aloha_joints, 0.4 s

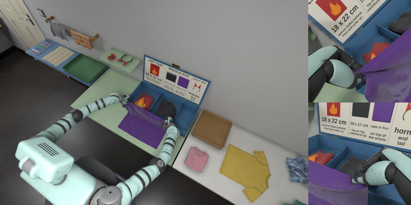R joints 58 30 -54 34 129 -36 -2, 670 -175 195, 5 67 -74, 100 0 7, 0, tips 12 38 105, 19 41 105, 3 38 105. L joints 58 26 -46 51 53 -56 52, 670 166 196, 7 -9 -99, -100 0 -7, 0, tips 8 -41 102, 18 -42 104, 2 -45 105. Torso joints 403. Base. Camera 87 -422 1385, 48 28 -83, 51 -86 1
[1.012, 0.452, -0.811, 0.885, 0.929, -0.979, 0.900, 0.00, 0.008, -0.041, 0.102, 0.018, -0.042, 0.104, 0.002, -0.045, 0.105, 1.007, 0.529, -0.942, 0.589, 2.248, -0.629, -0.040, 0.00, 0.012, 0.038, 0.105, 0.019, 0.041, 0.105, 0.003, 0.038, 0.105, 0.403, 0.000, 0.000, 0.000]

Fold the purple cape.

[0.883, 0.501, -0.820, 1.097, 0.741, -0.969, 1.075, 0.00, 0.017, -0.064, 0.088, 0.016, -0.024, 0.095, 0.004, -0.035, 0.099, 0.941, 0.671, -1.118, 0.902, 2.039, -0.355, 0.115, 0.00, 0.017, 0.071, 0.086, 0.014, 0.018, 0.092, 0.004, 0.027, 0.099, 0.403, 0.000, 0.000, 0.000]
